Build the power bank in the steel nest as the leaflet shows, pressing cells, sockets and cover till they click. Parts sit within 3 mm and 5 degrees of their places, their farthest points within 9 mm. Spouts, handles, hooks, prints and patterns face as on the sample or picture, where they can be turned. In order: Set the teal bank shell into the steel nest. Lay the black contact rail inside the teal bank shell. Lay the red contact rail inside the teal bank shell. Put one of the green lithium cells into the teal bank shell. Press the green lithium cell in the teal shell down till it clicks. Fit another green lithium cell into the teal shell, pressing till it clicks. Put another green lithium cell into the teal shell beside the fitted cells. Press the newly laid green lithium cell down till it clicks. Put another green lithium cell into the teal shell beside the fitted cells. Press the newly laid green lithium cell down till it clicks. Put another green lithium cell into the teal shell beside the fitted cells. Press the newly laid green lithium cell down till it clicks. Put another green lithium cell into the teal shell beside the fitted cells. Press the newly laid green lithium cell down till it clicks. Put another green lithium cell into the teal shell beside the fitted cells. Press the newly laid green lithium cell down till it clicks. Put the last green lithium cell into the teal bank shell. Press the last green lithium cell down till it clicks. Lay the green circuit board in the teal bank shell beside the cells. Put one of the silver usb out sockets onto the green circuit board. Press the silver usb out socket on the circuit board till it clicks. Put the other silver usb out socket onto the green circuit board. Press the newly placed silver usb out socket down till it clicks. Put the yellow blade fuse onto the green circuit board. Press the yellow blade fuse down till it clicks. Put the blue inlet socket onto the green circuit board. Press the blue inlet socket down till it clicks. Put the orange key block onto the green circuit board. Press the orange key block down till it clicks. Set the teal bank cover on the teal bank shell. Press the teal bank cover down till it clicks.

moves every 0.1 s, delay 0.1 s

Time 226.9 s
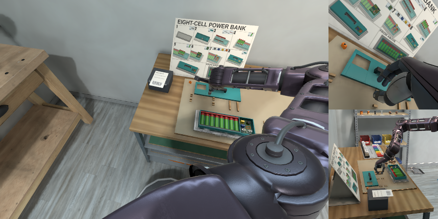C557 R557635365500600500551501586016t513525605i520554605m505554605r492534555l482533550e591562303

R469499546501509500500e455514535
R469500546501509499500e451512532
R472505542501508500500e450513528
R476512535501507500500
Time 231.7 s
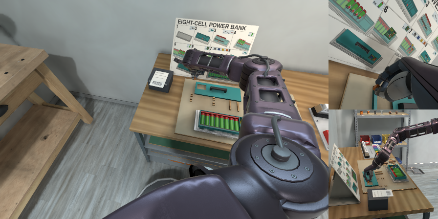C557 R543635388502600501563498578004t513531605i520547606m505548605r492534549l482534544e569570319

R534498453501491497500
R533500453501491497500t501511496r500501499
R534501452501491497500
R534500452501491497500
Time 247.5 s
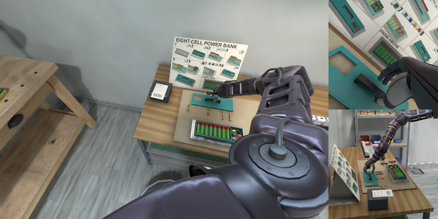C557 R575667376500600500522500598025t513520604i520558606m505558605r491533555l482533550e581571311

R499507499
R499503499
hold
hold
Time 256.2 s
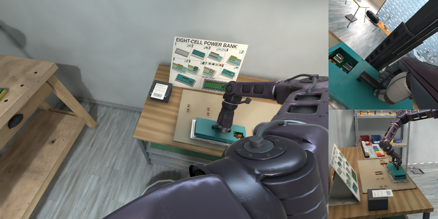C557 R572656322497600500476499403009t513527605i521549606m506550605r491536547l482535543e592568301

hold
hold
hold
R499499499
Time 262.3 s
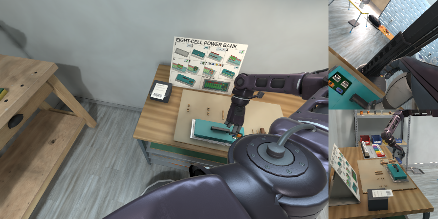C557 R576642317500600500479500402056t513505605i520574605m506574605r491534555l482533550e598557294

R505490487
R508487481
R511483474
R511484475
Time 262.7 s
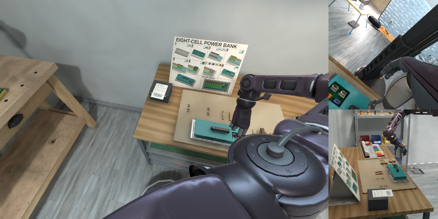C557 R580637310500600500479500402056t513505605i520574605m506574605r491534555l482533550e603551286

R508488481
R504493490
Re497488503
hold
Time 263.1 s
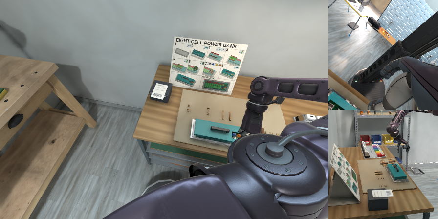C557 R583633304500600500479500402056t513505605i520574605m506574605r491534555l482533550e605548281

hold
hold
hold
hold
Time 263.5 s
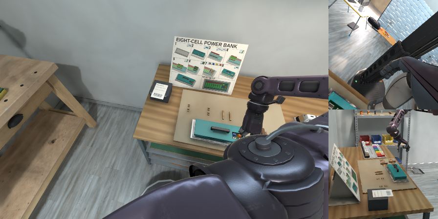C557 R583633304500600500479500402056t513505605i520574605m506574605r491534555l482533550e605546283

hold
hold
hold
hold
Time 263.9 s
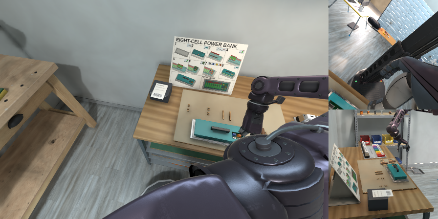C557 R583633304500600500479500402056t513505605i520574605m506574605r491534555l482533550e604546283

hold
hold
hold
hold
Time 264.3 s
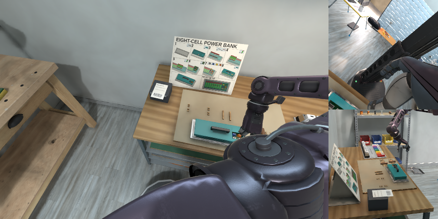C557 R583633304500600500479500402056t513505605i520574605m506574605r491534555l482533550e604546283

done
